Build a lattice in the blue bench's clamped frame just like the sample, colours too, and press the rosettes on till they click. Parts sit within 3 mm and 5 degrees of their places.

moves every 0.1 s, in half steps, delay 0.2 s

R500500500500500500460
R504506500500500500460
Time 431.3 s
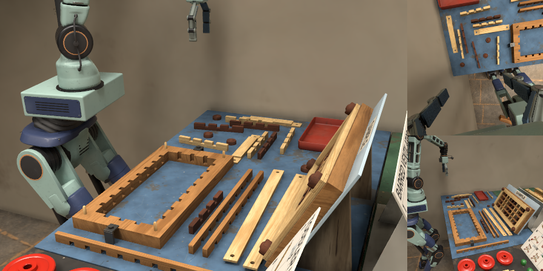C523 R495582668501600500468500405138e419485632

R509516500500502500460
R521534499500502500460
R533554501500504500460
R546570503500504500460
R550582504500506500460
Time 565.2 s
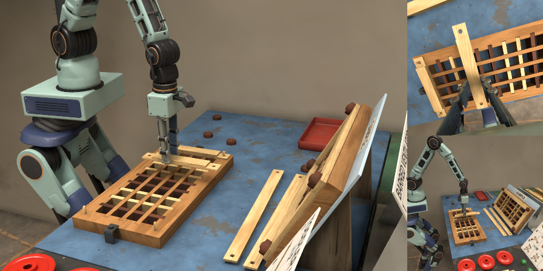C523 R466640548500600500458500409031e433498588

R440500412
R442500411
R442500409
R441500410
R441500410
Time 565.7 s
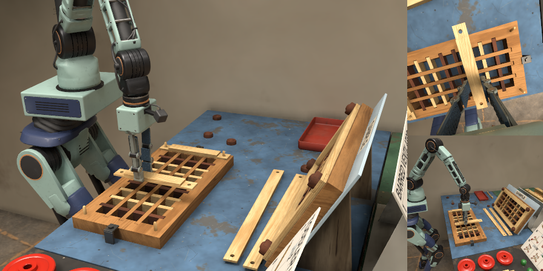C523 R451640526500600500458500409031e426502575

R443500414
R449502421
R457506435
R472514458
R488518480
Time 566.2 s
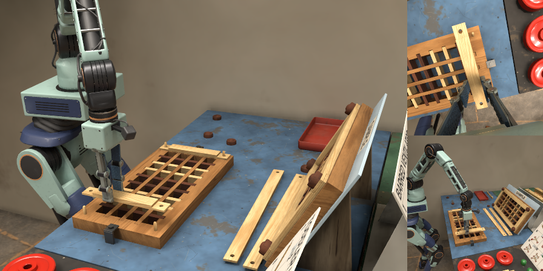C523 R436640503500600500458500409031e419509563

R497516494
R499508497
hold
hold
hold
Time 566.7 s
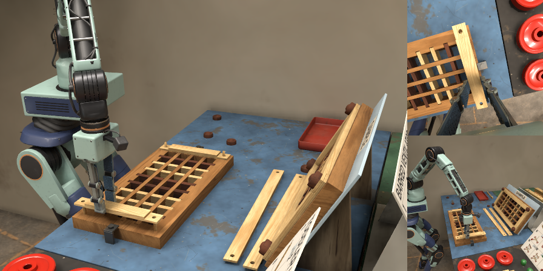C523 R435644501500600499458499409031e418511561

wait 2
R500504500
R502508501
R502510501
R500508500
R500506500
R500504500
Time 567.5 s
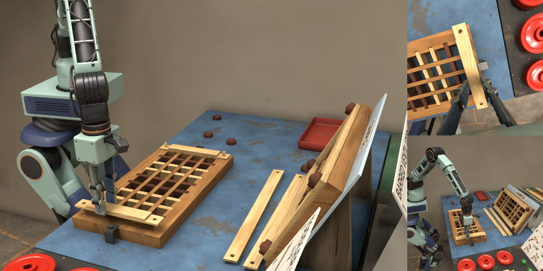C523 R435645501500600499458499409031e419512560

hold
R500502500
R500504500
R499504497
R499508497
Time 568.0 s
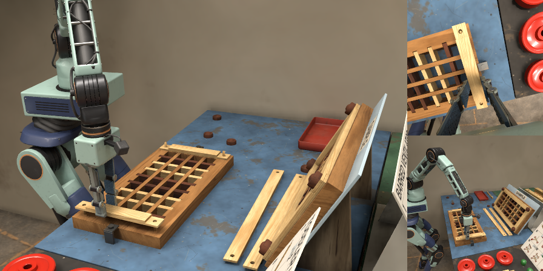C523 R435647501500600499458499409031e419513559

R499514497
R499518497
R498516499
R498514499
R500512500
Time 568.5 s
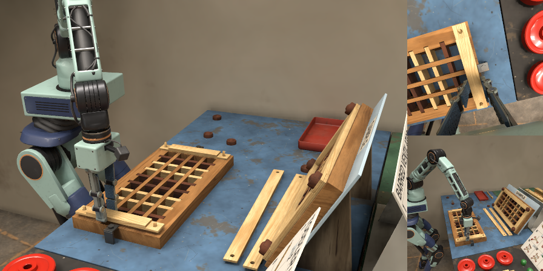C523 R435650500500600500458500409031e419515558

hold
hold
R501506498500500500510
hold
R500504500
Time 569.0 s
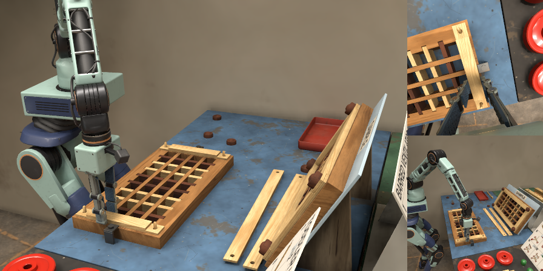C523 R435652500500600499458499409037e419516557

hold
R501494503
R502482501
R512466499500494500500
R530452500500484500500
